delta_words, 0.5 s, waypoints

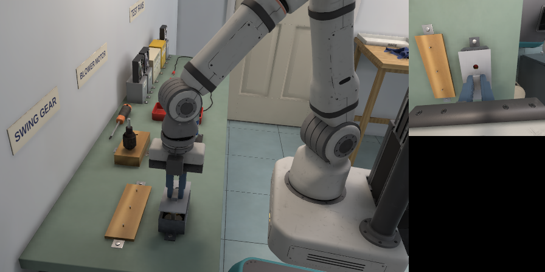R -25 512 615, 0 100 -1, 100 0 -8, 13. Camera 589, 4 51 86, 100 -7 0

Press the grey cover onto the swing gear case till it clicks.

R down 21 tipaway 0 close 12
